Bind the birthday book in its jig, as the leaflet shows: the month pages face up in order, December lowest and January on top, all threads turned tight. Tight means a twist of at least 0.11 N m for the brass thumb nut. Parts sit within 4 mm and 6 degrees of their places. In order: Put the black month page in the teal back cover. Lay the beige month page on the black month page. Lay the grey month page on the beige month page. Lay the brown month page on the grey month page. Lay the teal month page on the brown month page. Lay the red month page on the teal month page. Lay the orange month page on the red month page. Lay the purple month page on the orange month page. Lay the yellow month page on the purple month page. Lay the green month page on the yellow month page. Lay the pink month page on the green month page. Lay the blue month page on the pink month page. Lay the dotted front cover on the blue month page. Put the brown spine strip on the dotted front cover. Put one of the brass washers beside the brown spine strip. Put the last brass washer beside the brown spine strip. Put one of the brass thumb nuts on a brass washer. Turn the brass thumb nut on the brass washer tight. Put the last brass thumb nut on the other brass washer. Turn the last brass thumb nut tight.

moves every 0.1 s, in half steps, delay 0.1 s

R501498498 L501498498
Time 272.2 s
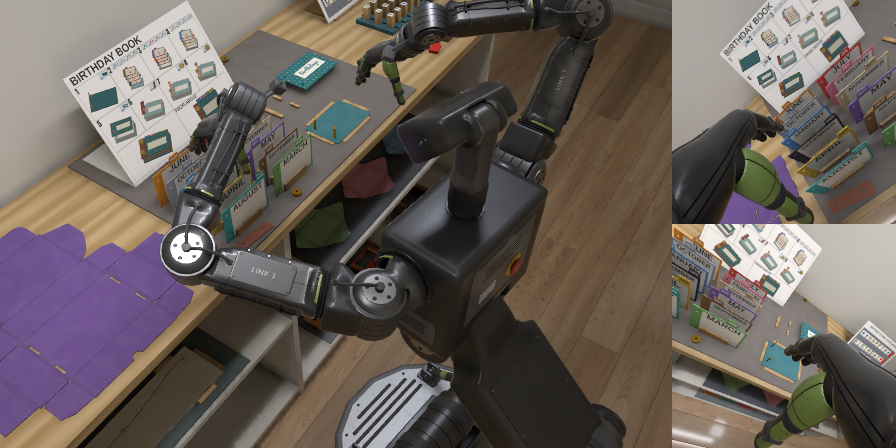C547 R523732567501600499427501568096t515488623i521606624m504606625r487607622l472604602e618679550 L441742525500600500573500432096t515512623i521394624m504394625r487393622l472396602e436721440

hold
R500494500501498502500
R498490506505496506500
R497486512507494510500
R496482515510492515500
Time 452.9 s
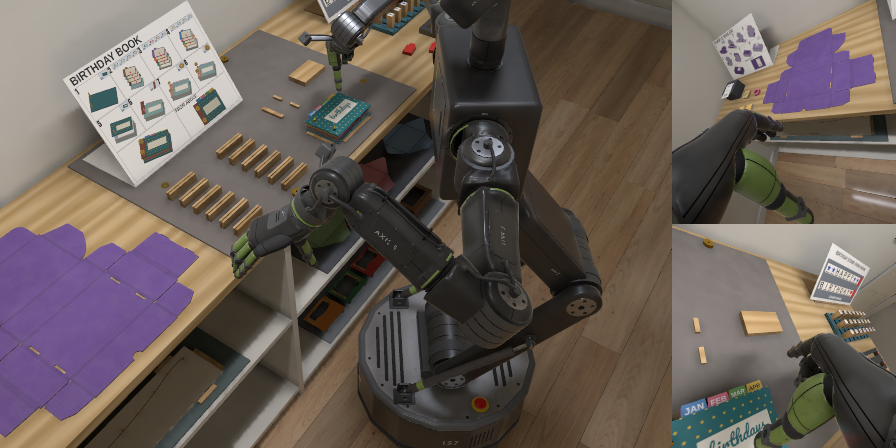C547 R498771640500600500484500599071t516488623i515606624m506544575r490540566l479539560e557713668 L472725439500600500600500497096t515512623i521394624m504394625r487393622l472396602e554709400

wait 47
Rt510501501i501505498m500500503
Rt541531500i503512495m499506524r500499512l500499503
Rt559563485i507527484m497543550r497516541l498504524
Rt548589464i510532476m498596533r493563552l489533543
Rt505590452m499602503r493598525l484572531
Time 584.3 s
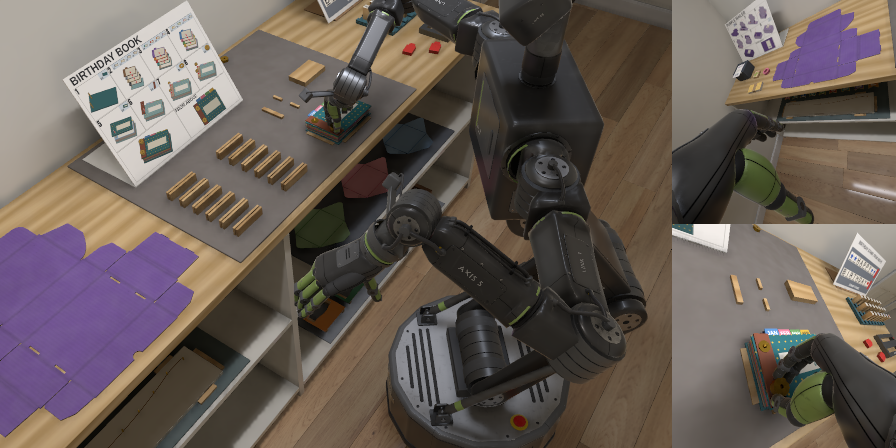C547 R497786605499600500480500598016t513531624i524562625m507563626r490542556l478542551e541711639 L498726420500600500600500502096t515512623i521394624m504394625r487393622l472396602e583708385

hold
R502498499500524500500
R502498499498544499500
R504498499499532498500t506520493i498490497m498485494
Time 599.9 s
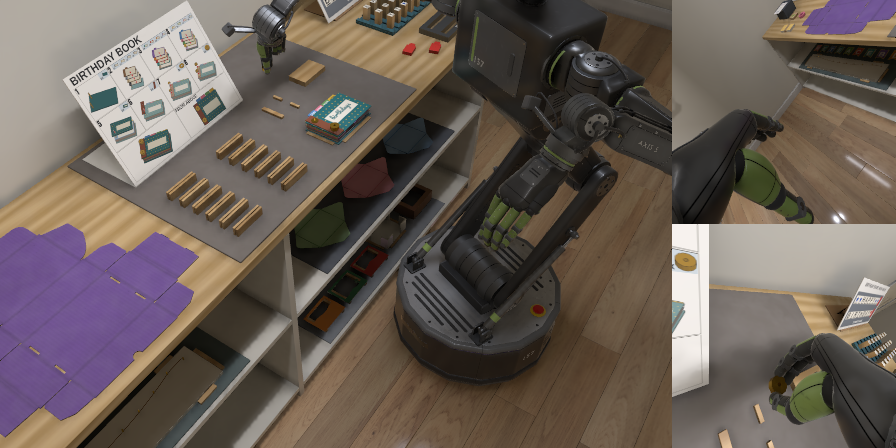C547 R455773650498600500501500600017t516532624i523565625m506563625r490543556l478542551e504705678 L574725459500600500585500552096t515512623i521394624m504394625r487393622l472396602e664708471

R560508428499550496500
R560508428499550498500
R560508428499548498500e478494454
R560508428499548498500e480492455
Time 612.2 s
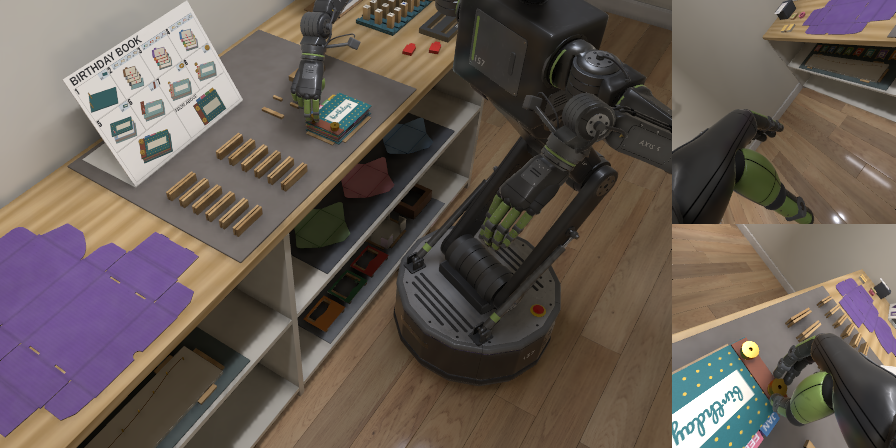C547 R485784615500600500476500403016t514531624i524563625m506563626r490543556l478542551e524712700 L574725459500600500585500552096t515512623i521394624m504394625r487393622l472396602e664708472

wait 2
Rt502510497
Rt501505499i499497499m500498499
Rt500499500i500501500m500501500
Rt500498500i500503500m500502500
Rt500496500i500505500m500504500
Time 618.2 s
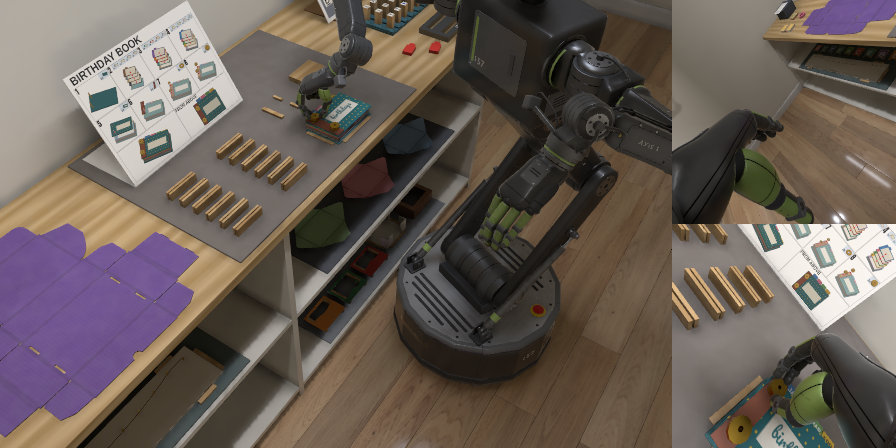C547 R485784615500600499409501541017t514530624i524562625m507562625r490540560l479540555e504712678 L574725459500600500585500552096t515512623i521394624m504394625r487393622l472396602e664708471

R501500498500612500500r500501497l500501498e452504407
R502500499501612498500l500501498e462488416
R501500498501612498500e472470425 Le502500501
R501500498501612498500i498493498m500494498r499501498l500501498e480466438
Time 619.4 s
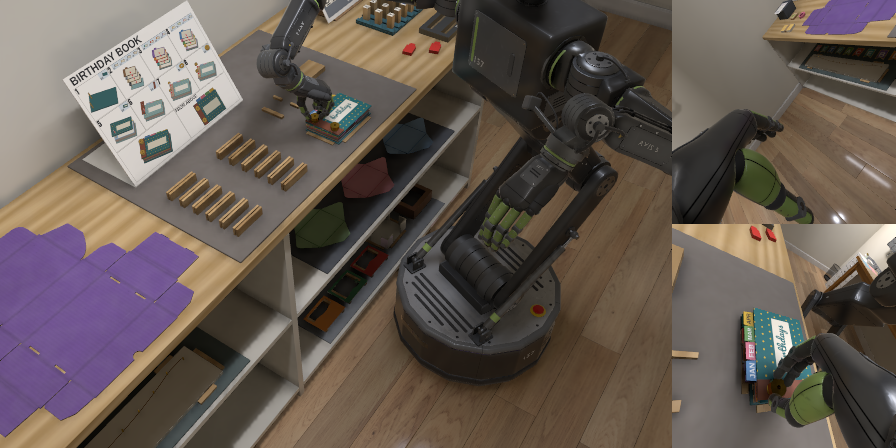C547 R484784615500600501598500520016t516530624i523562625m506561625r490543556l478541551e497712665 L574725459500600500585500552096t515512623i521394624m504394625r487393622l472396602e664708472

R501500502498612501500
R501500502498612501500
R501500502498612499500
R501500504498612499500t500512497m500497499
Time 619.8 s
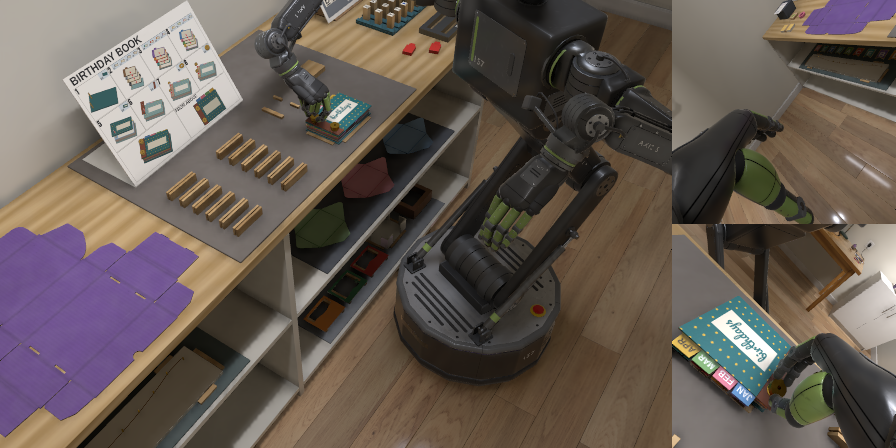C547 R484784615500600501580501440017t515530624i523562625m506561625r490543556l478541551e506713681 L574725459500600500585500552096t515512623i521394624m504394625r487393622l472396602e664708472

R501502504498612501500
R501502502499612502500
R501500502498600501500
R501500502498584501500t503511497m500495498
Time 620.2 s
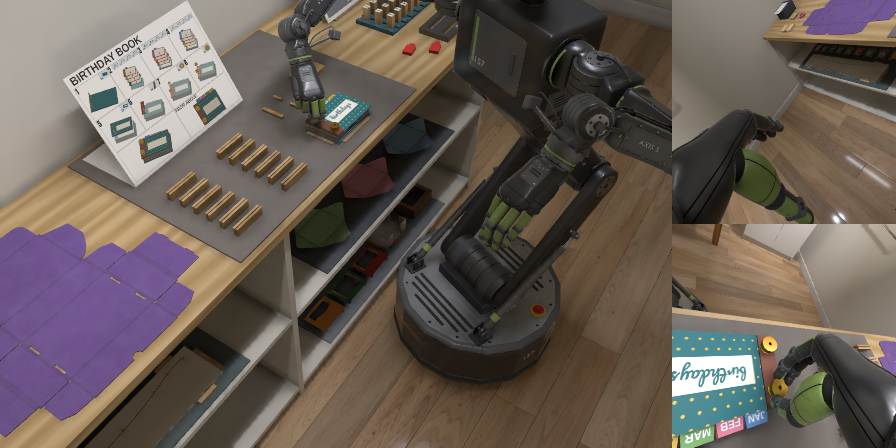C547 R484784615500600501513501401017t513530624i523562625m506562625r490543556l478541551e519712696 L574725459500600500585500552096t515512623i521394624m504394625r487393622l472396602e664708471

R501502502499574502500
R501500502499550502500
R501500502498522501500
hold
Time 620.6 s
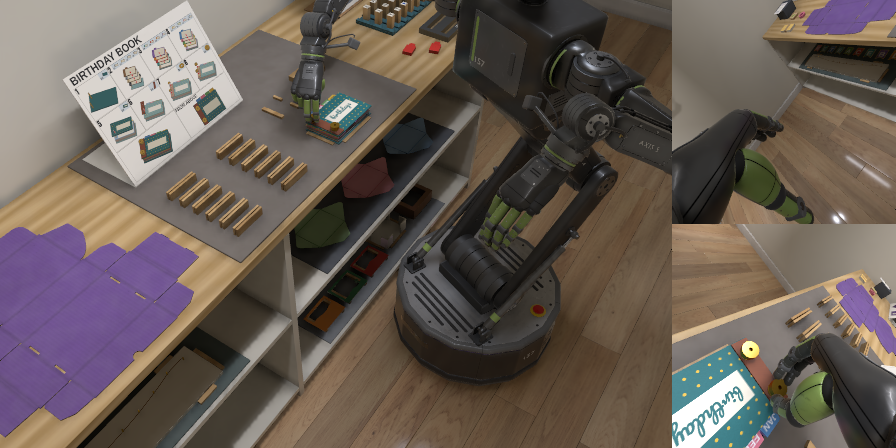C547 R485784615500600500475500403016t513530624i523562625m506562625r490543556l478541551e525712700 L574725459500600500585500552096t515512623i521394624m504394625r487393622l472396602e664708471

hold
Rt504510498i500495499
Rt502504499i500498499m500498499
Rt500499500i500501500m500501500
Rt499497500i499502500m500503500
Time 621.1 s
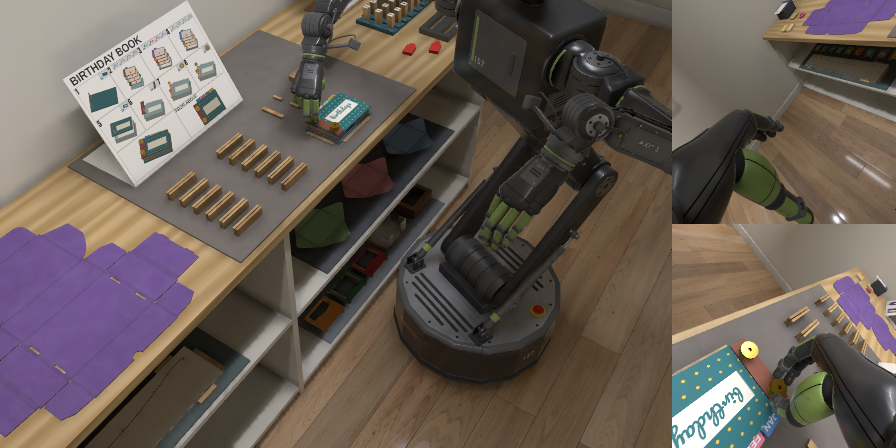C547 R485784615500600500475500403017t514530624i524563625m506563625r490543556l478541551e525712700 L574725459500600500585500552096t515512623i521394624m504394625r487393622l472396602e664708471

Rt499495500i499504500m500504500
Rt500493500i500507500m500508500r500499502l500499502
Rt501495500i500507500r500498506l500498505
Ri500504500m500504500r500499505l500499504
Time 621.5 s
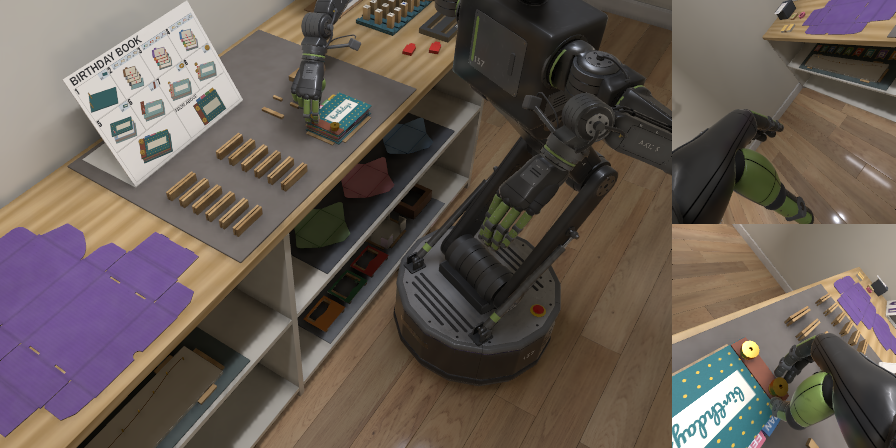C547 R485785615500600500475500403026t513526624i523567625m506567625r490543556l478541551e525712700 L574725459500600500585500552096t515512623i521394624m504394625r487393622l472396602e664708471

Ri500501500r500499503l500499503
R500498500502478501500t501500500r500498503l501499503
R500498500502448501500r500498504
R500500500500432500500l501499503
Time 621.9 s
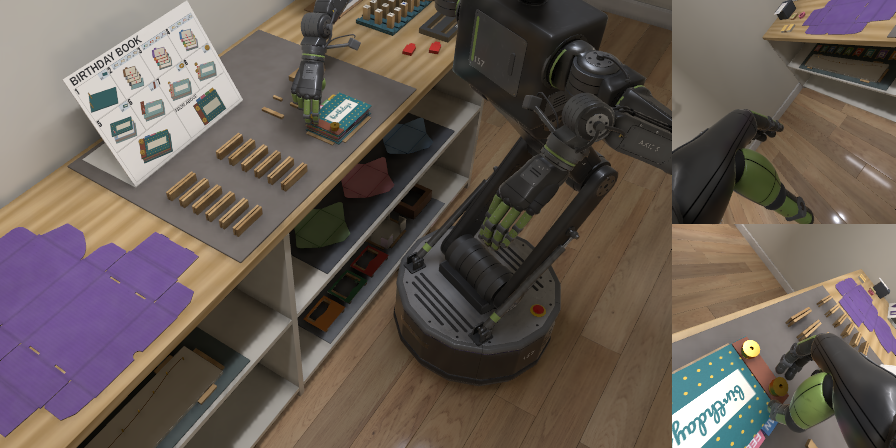C547 R485785616500600501487501401033t514523624i523571625m506571625r490540562l478539557e523712699 L574725459500600500585500552096t515512623i521394624m504394625r487393622l472396602e664708471

R498500499500418500500
R498498499500402500500t500500501r500501501e437500444
R501498498501392498500r500501501l500501501
R499498498500388500500r500501501
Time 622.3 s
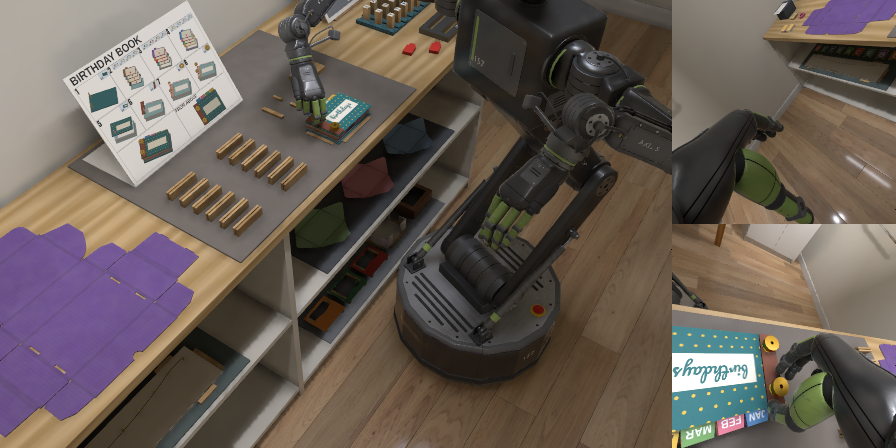C547 R484785616500600500550500414033t515523624i523571625m506571625r490540565l479538559e511713688 L574725459500600500585500552096t515512623i521394624m504394625r487393622l472396602e664708471

R501500498502388501500
R501498498502388501500e447496418
R502498501502388501500
R500498500502388501500
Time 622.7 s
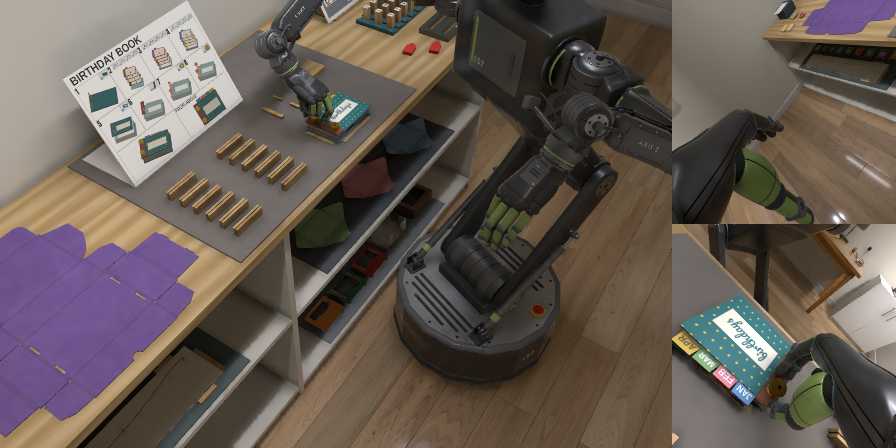C547 R484785615500600499598500480033t515523625i523571625m506571625r490540566l479539559e500713671 L574725459500600500585500552096t515512623i521394624m504394625r487393622l472396602e664708471

R502500501504388501500
R501500502503386503500e476490439
R499498502501386502500
R500498500502388501500
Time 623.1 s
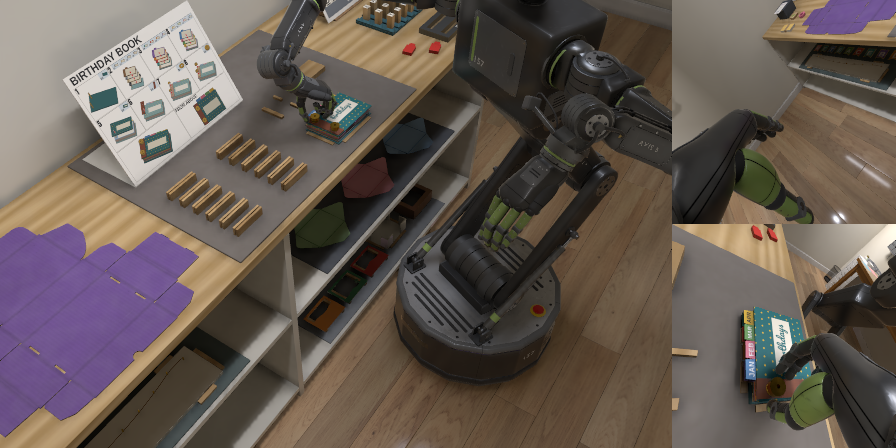C547 R484785615500600499580500560033t515523625i523571625m506571625r490540566l479539559e495711659 L574725459500600500585500552096t515512623i521394624m504394625r487393622l472396602e664708472

R502500501502388501500
R501498502501388502500
R499498502499390502500e502480507
R501498502500390500500
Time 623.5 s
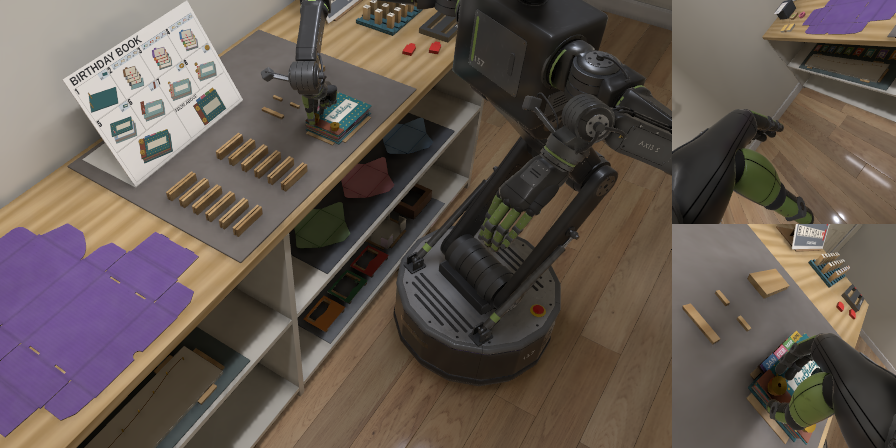C547 R485785615500600500508500600033t515523625i523571625m506571625r490540566l479539559e495708657 L574726459500600500585500552096t515512623i521394624m504394625r487393622l472396602e664708472

R502498501502390501500
R502498501501390502500
R501498502499390502500
R501498502500388500500
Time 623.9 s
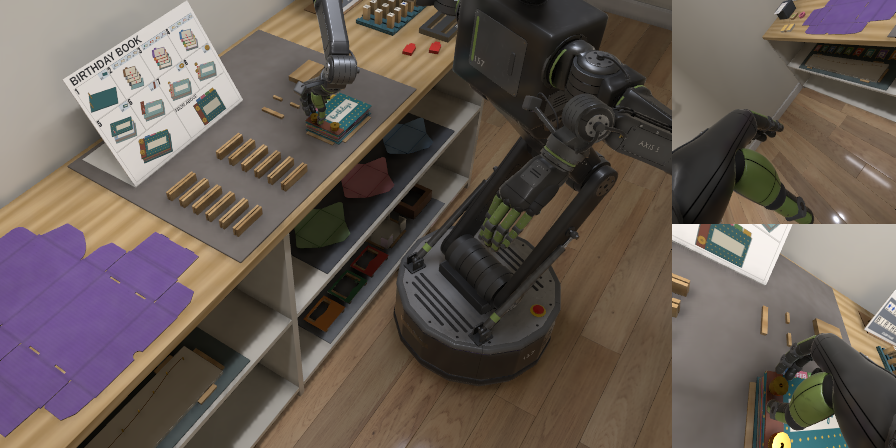C547 R485785615500600500432500573033t515523625i523571625m506571625r490540566l479539559e498706667 L574726459500600500585500552096t515512623i521394624m504394625r487393622l472396602e664708472

R501500502500388500500e559522605
R501500504500390500500
R500498508499394502500
R498496506499402502500
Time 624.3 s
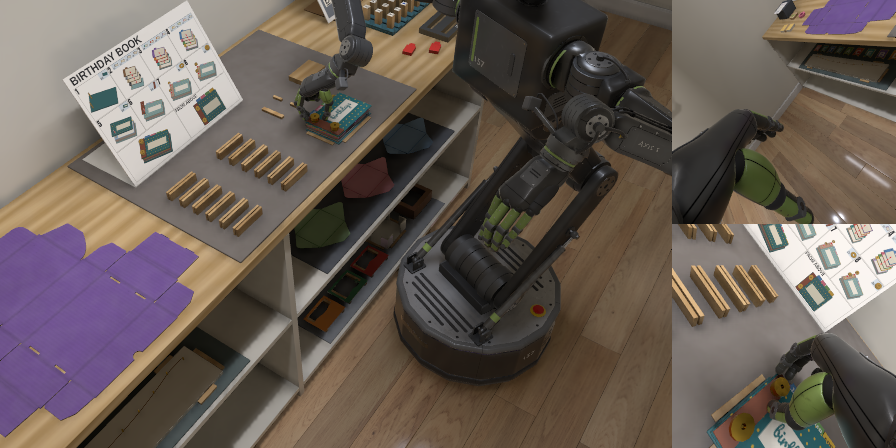C547 R485785615501600501400501498033t515523625i523571625m506571625r490540566l479539559e513710690 L574725459500600500585500552096t515512623i521394624m504394625r487393622l472396602e664708471

R499498504499418502500
R498498501498454501500
R498498501498486499500
hold
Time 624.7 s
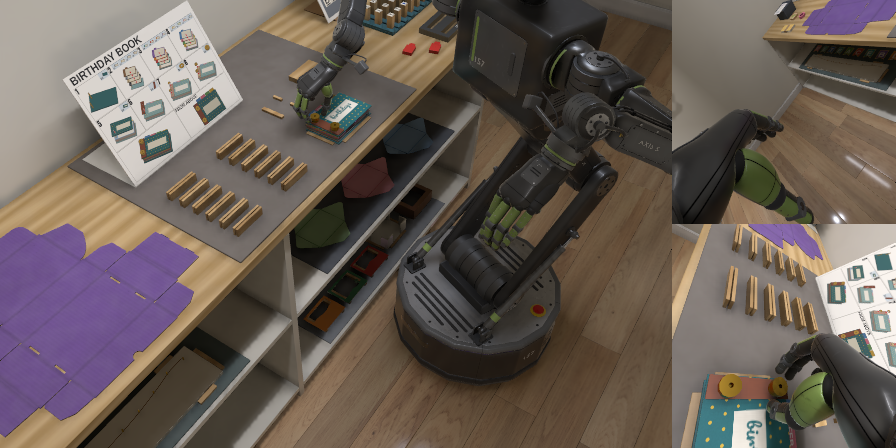C547 R485784615499600500412499452033t515523625i523571625m506571625r490540566l479539559e522712698 L574725459500600500585500552096t515512623i521394624m504394625r487393622l472396602e664708471

hold
Rt500506500i500495500m501495500
hold
Rt500506500m500495500
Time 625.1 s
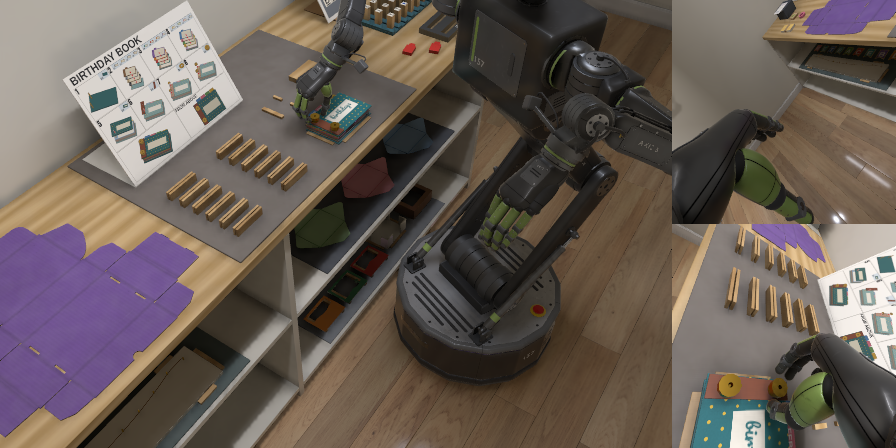C547 R485785615500600500412500452028t515525625i523569625m506569625r490540566l479539559e522712699 L574725459500600500585500552096t515512623i521394624m504394625r487393622l472396602e664708471

Rt500506500i500495500m500495500
Rt500505500i500495500m500495500
Rt500501499i500495500m500495500
Rt501504499i500499500m500499500
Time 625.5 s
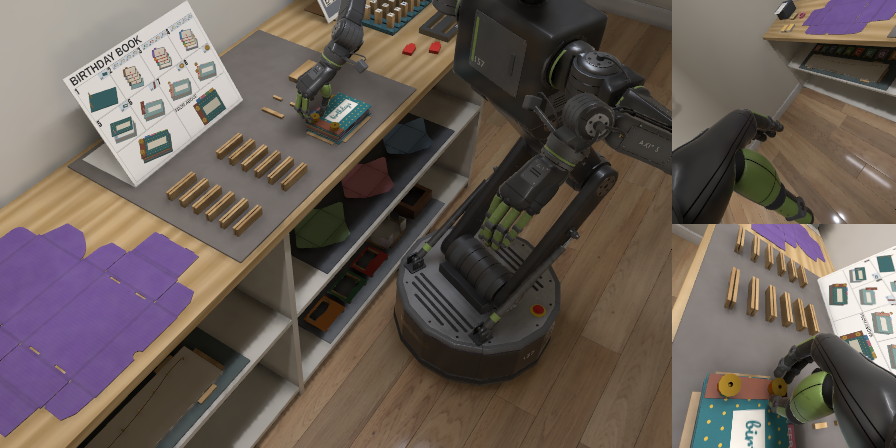C547 R485784615500600500412500452019t515529625i524563626m506563626r490540566l479539559e522712699 L574725459500600500585500552096t515512623i521394624m504394625r487393622l472396602e664708471

Rt501509497i500497499m500497498r500500499l500500499
Rt502515496i499496498m500496497r500500497l500500497
Rt501516496i499494498m500495498l501500497
R500498500500512500500t501514496m499494498r500500497
R500498500500548500500r500500497l501501498
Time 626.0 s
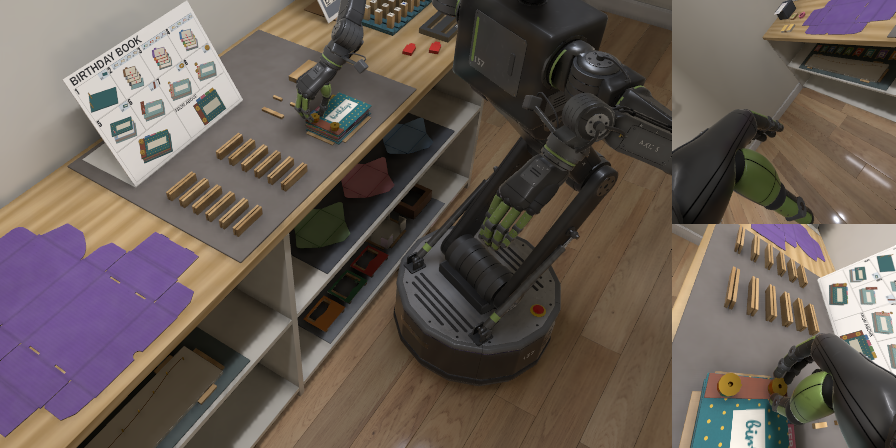C547 R485785615500600500411500455017t514531624i524564625m507564625r490540563l479539557e522712698 L574725459500600500585500552096t515512623i521394624m504394625r487393622l472396602e664708471

R499500498500582500500t502513496l500500498e437502444 Le502500501
R499500496498600499500r500500497l500500498
R501500496498610499500r500500497l500500498
R501498496500612500500e421498392
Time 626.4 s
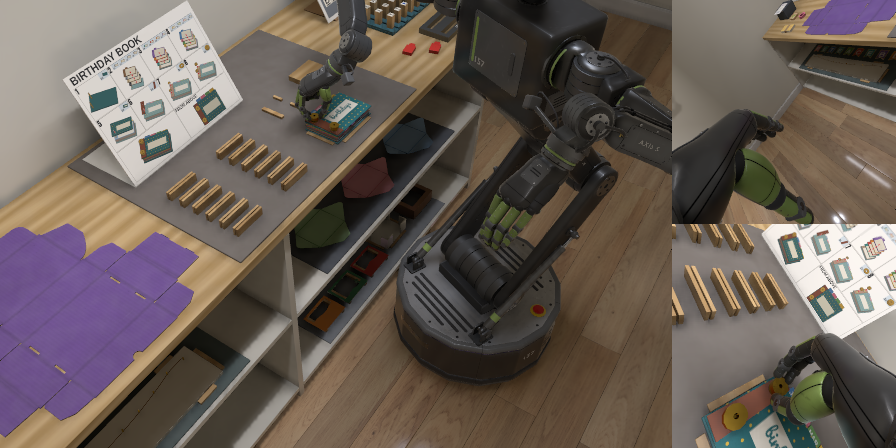C547 R485785615500600499403500523017t514532624i524564625m506564625r490540560l479540554e507713683 L574725459500600500585500552096t515512623i521394624m504394625r487393622l472396602e664708471

R501500498500612500500r500501497l500501498
R501500498501612498500e454506407
R502500499501612498500e463488419
R502500501501612498500t503513496r499501499l500501499e473470428 Le502500501
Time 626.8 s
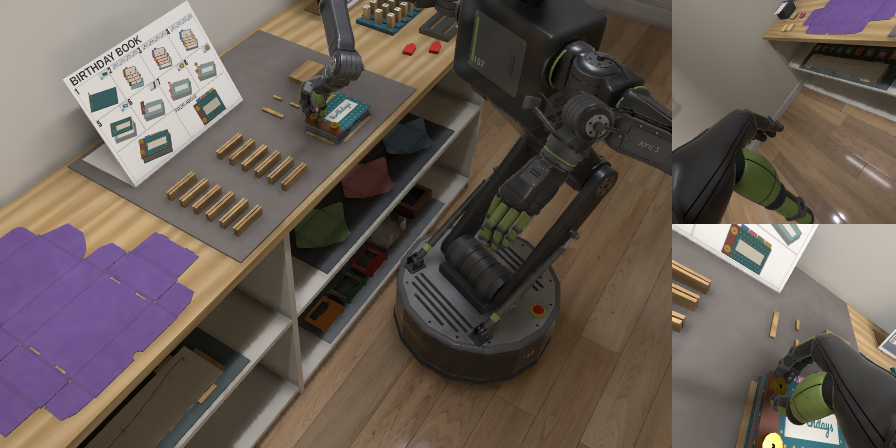C547 R484785615499600499452500588017t514532624i524564625m506564625r490541557l479541552e497712664 L574725459500600500585500552096t515512623i521394624m504394625r487393622l472396602e664708471

R502500501501614498500e483470445
R502498501501614498500e491488468
R501498502498612499500t502512497i499493498r500502499
R501500502498610499500
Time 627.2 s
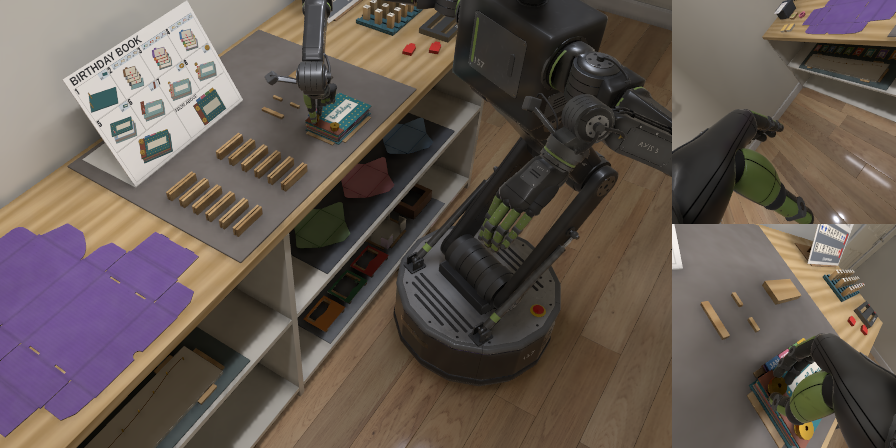C547 R484785615499600500535500594017t515532624i524564626m506563625r490542556l478542552e494709656 L574725459500600500585500552096t515512623i521394624m504394625r487393622l472396602e664708471

R501500504498610499500e503512518
R501500504498610499500
R503500503498612499500
R503500503498612499500
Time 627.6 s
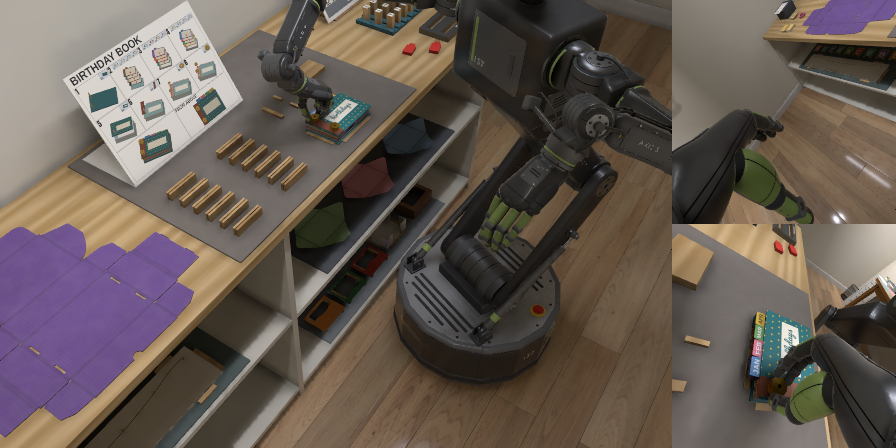C547 R484785615499600500588501547017t515531625i524563625m506562625r490543556l478542551e495711660 L574725459500600500585500552096t515512623i521394624m504394625r487393622l472396602e664708472

R503500505498610499500
R503500505498610499500
R503500503500610500500
R503500503500610500500
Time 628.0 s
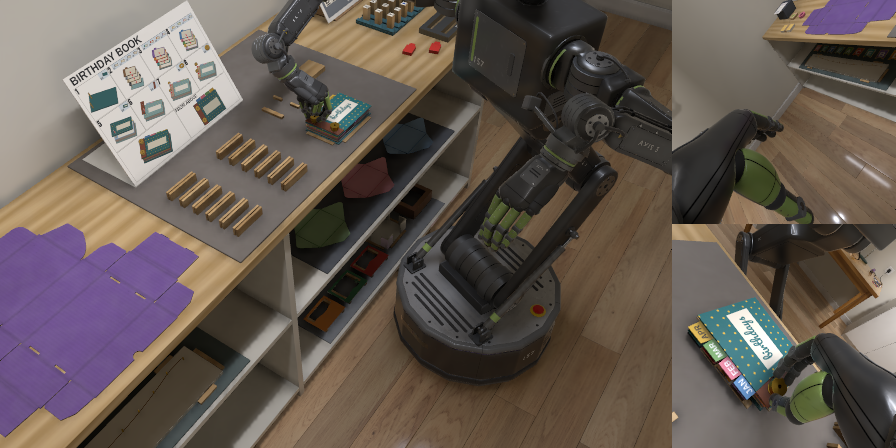C547 R484785615500600501590500456017t515531625i524563625m506562625r490543556l478542551e503713677 L574725459500600500585500552096t515512623i521394624m504394625r487393622l472396602e664708472

R505500504498610501500
R505500504498612501500
R505500504499610502500
R504500501499596502500
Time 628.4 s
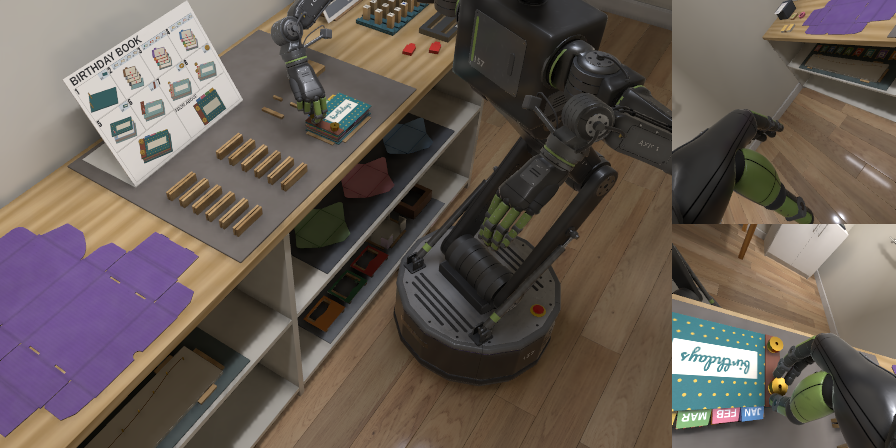C547 R484785615501600501527501404017t514531625i524563625m506563625r490543556l478542551e517713694 L574725459500600500585500552096t515512623i521394624m504394625r487393622l472396602e664708471

R504500501498578501500
R504500501499570502500
R504500501499548502500
hold
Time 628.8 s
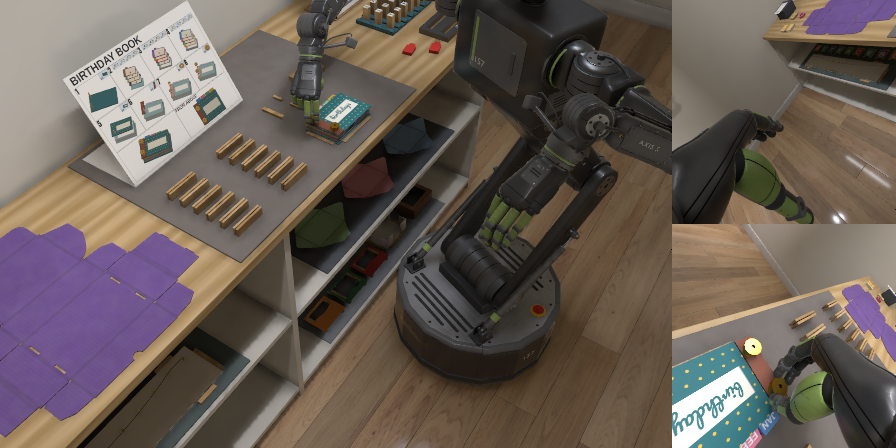C547 R484785615501600500477500403017t514531625i524563625m506563625r490543556l478542551e524712700 L574725459500600500585500552096t515512623i521394624m504394625r487393622l472396602e664708471

R502500501499504502500
hold
hold
Rt502512497m501495498
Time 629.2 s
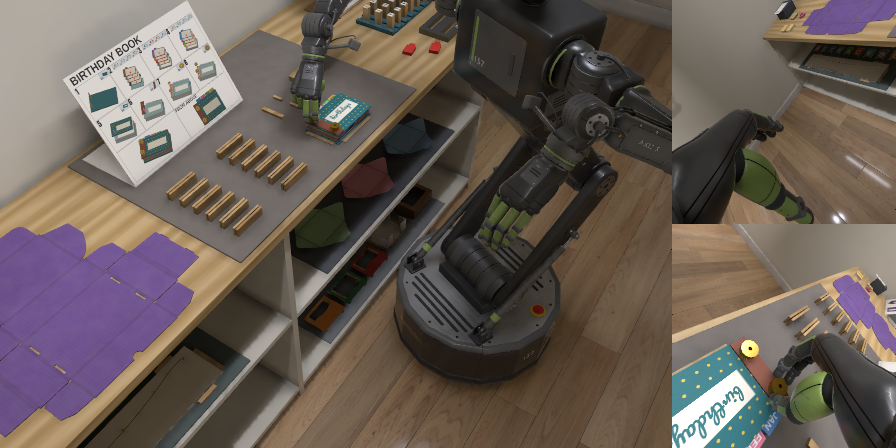C547 R484785615500600500475500403017t514531625i524563625m506563625r490543556l478542551e525712700 L574725459500600500585500552096t515512623i521394624m504394625r487393622l472396602e664708471

Rt501505499i499497499m500498499
Rt500499500i500501500m500501500
Rt500497500i500503500m499503500
Rt500495500i500505500m500504500
Rt501491500i500508500m500508500r500499502l500499502
Rt501494500i500505500m500506500r500498506l500499503
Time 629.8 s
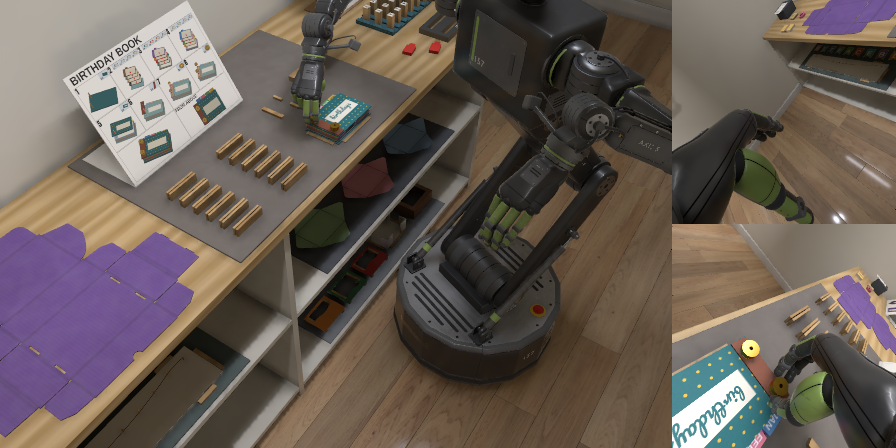C547 R485785615500600500475500403027t514526625i524569625m506568625r490543556l478541552e525712700 L574725459500600500585500552096t515512623i521394624m504394625r487393622l472396602e664708471

Ri500502500m500503500r500498504
R500498500500498500500r500498506l501499505
R500498500502478501500m501499500r500499505l501499504
R500498500502450501500l501499504
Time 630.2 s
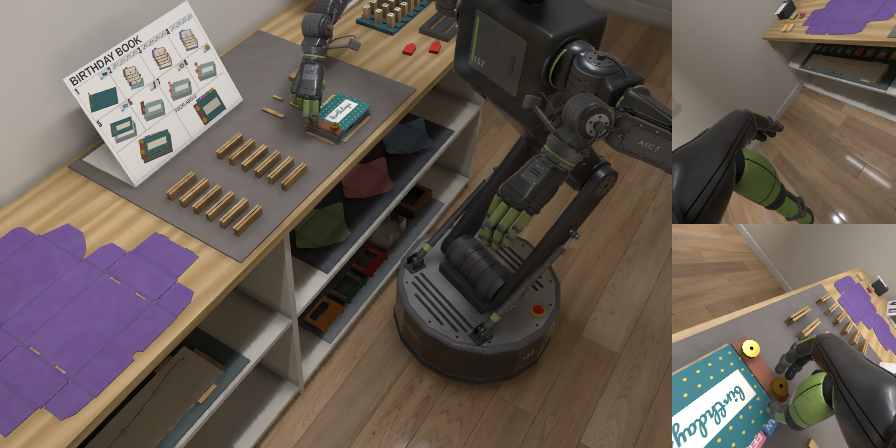C547 R485785615500600500481500402033t515522625i524571625m506571625r490540563l479540557e524712700 L574725459500600500585500552096t515512623i521394624m504394625r487393622l472396602e664708471

R500500500500434500500
R500500500501422498500r500500501
R500498500501404498500r500500501l500500501e440500447
R499498498500392500500
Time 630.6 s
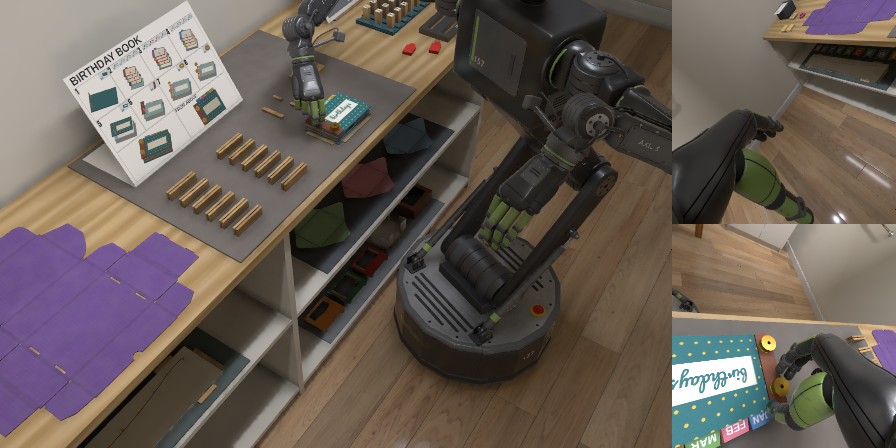C547 R485785616500600501540500408033t515522625i524571625m507571625r490540565l479539559e515713692 L574725459500600500585500552096t515512623i521394624m504394625r487393622l472396602e664708471

R499498498500388500500
R500500500500388500500e437500417
R500498500500388500500
R500498500502388501500
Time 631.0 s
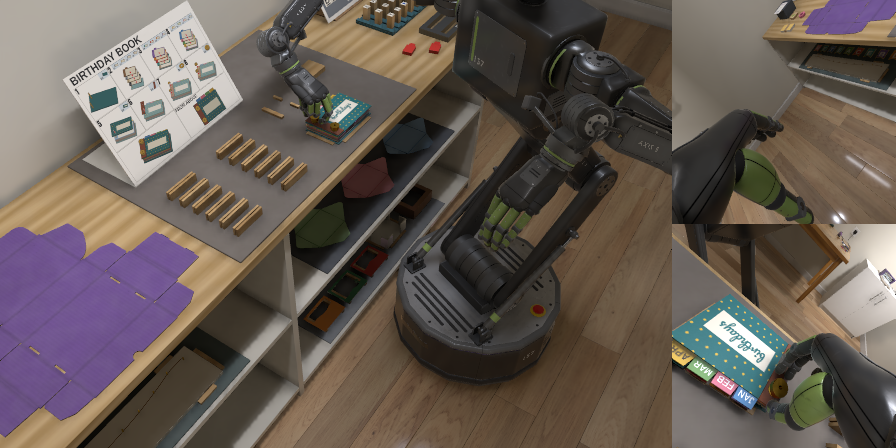C547 R484785615500600499595500468033t515522625i524571625m507571625r490540566l479539559e502713675 L574726459500600500585500552096t515512623i521394624m504394625r487393622l472396602e664708471

R502500501504388501500
R502500501503388503500
R502498501501388502500e477486443
R499498502502388501500
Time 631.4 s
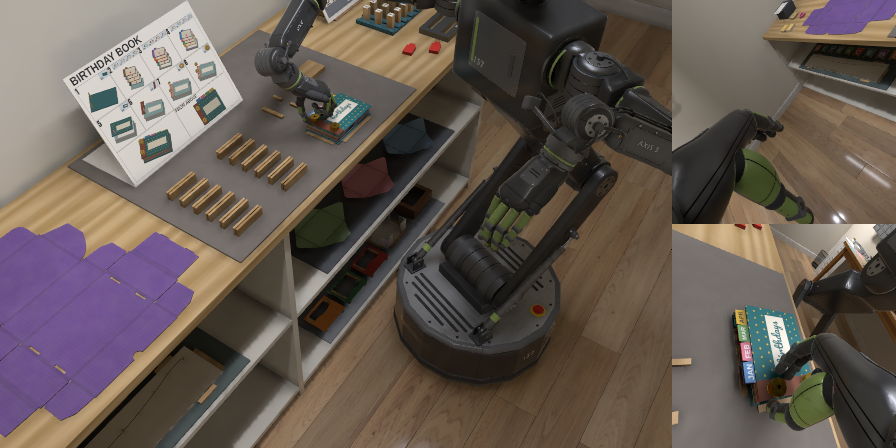C547 R485785615500600499587500549033t515522625i524571625m507571625r490540566l479539559e496712661 L574726459500600500585500552096t515512623i521394624m504394625r487393622l472396602e664708471

R499498502504388501500
R502498501501388502500
R502498501501388502500
R499498502501388502500
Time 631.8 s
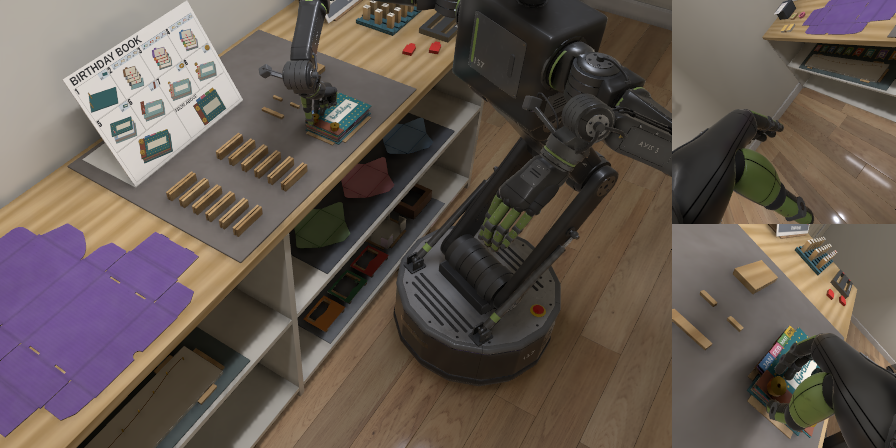C547 R485785615500600500521500598033t515522625i524571625m507571625r490540566l479539559e494710657 L574725459500600500585500552096t515512623i521394624m504394625r487393622l472396602e664708471

R499498502500388500500e506482516
R501500502500390500500
R502498501499390502500
R502498501499390502500e524482561
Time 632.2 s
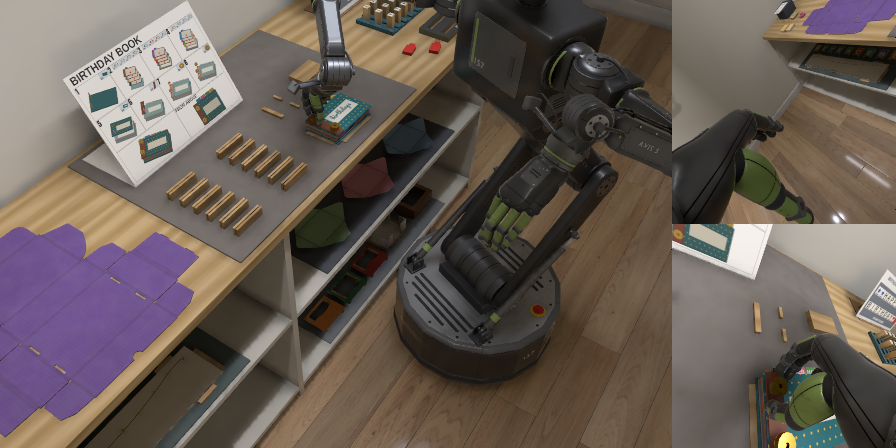C547 R485785615500600500441500581033t515522625i524571625m507571625r490540566l479539560e497707663 L574726459500600500585500552096t515512623i521394624m504394625r487393622l472396602e664709471

R501498502502390501500e536496583
R501500502502390501500e555524605
R503500505500390500500
R500498506499392502500
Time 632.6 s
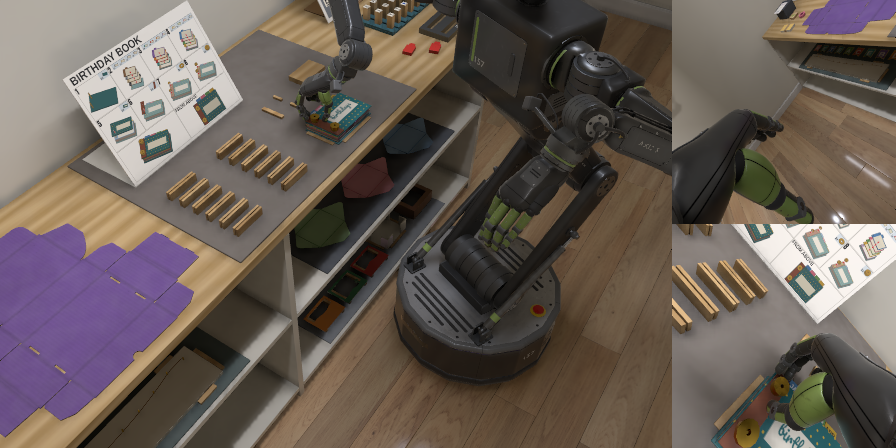C547 R485785615501600501401501511033t515522625i524571625m507571625r490540566l479539560e508709684 L574725459500600500585500552096t515512623i521394624m504394625r487393622l472396602e664708471

R498498506499400502500
R499498504500414500500
R497498503498450501500
R497498503498484501500
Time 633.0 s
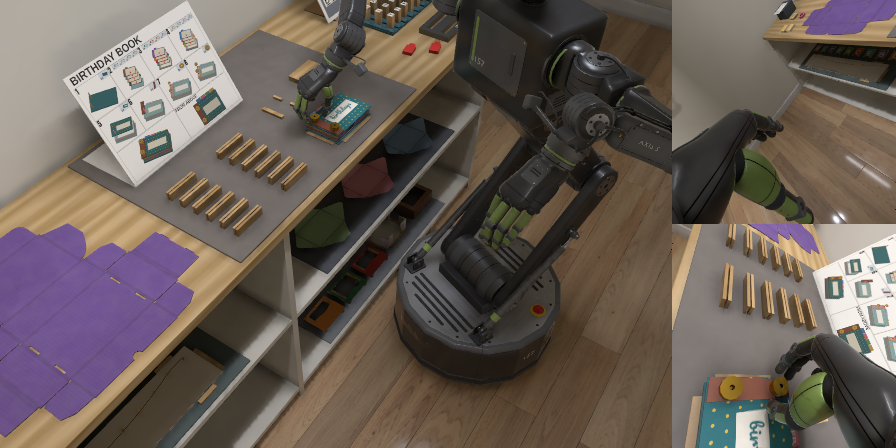C547 R485785615499600500412500452033t515522625i524571625m507571625r490540566l479539560e522712698 L574725459500600500585500552096t515512623i521394624m504394625r487393622l472396602e664708471

hold
hold
Rt500506500i500495500m500495500
hold
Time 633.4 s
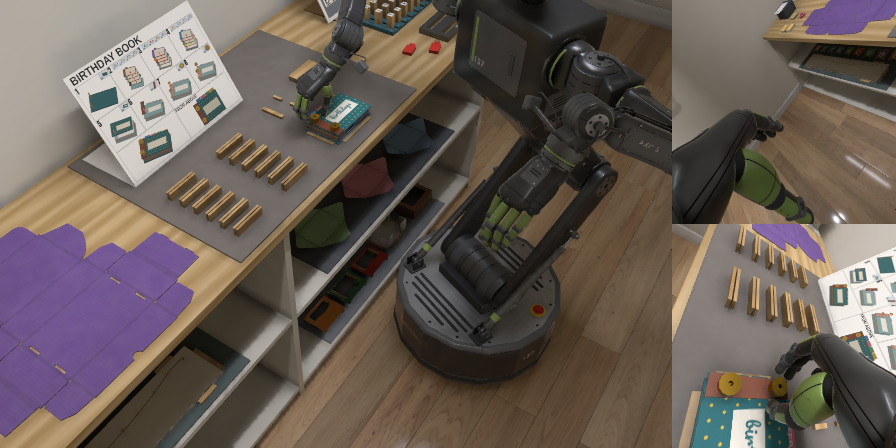C547 R485785615499600500412499452032t515523625i524570625m507570625r490540566l479539560e522712699 L574725459500600500585500552096t515512623i521394624m504394625r487393622l472396602e664708471

R500498500t500506500i500495500m500495500
Rt500505500i500495500m500495500
Rt500505500i500495500m500495500
Rt500505500i500495500m500495500
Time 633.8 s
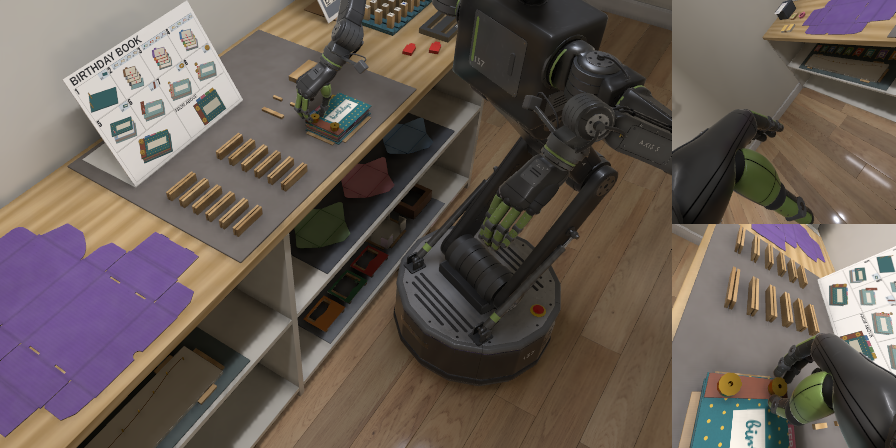C547 R485785615499600500412500452020t515529625i524564625m507564625r490540566l479539560e522712698 L574725459500600500585500552096t515512623i521394624m504394625r487393622l472396602e664708471

Rt500504498i499499499m500499499
Rt501509497i499497499m499497498r500500498l500500499
Rt501514495i499495498m499495497r500500497l501500497
Ri499494498m499494497
R500498500500510500500m500494498r500500497
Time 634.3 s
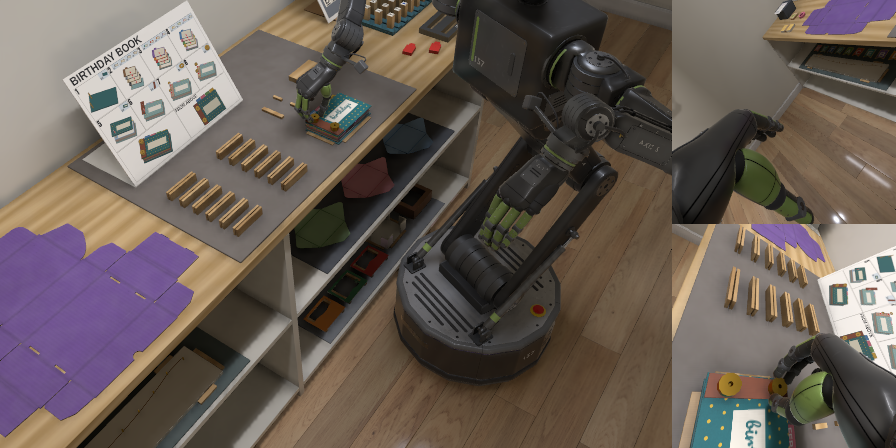C547 R485785615500600500412500452017t515531624i524563625m506563625r490540564l479539558e522712698 L574725459500600500585500552096t515512623i521394624m504394625r487393622l472396602e664708471

R500498500500544500500i499494498r500500497l501500498
R500500500500580500500t501512497l500500498e440504447 Le499500502
R501500498498600499500r500500497l500500498
R501500496498608499500l500500498
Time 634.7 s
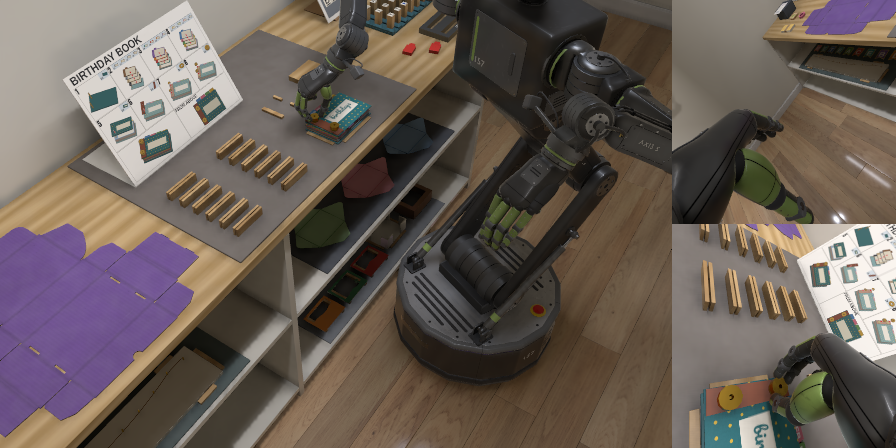C547 R485785615500600500400500491017t514531624i524563625m506564625r490540561l479539555e512712689 L574725459500600500585500552096t515512623i521394624m504394625r487393622l472396602e664708471

R501500496500612500500e419498391
R501500498500612500500t503512497r500501497l500501498
R502498499501612498500
R502500499501612498500e463492419
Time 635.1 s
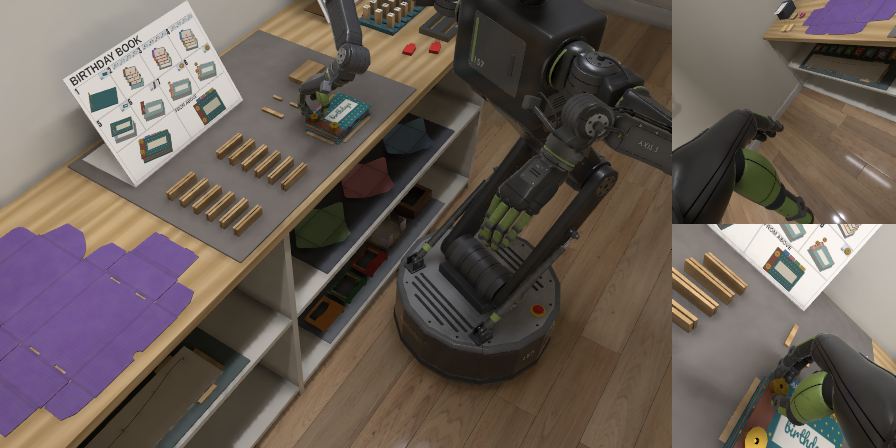C547 R484785615499600499419500559017t514532624i524563625m506564625r490540559l479540553e500713672 L574726459500600500585500552096t515512623i521394624m504394625r487393622l472396602e664708471

R502500501501612498500m500492497r499501499l500501499e472468425 Le502498501
R502500501501614498500e481464442
R502500501501614498500
R501500502498612499500r500501499l500501499e496504486 Le502500501
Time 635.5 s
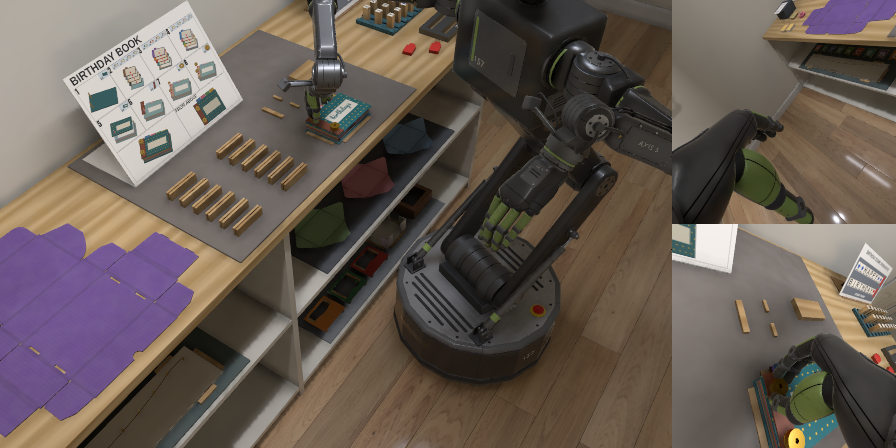C547 R484785615500600500501500600017t515532624i524563625m507564625r490542557l478541552e494709656 L574725459500600500585500552096t515512623i521394624m504394625r487393622l472396602e664707472

R501500502498610499500
R501500502498610499500
R503500503498612499500
R503500503498612499500
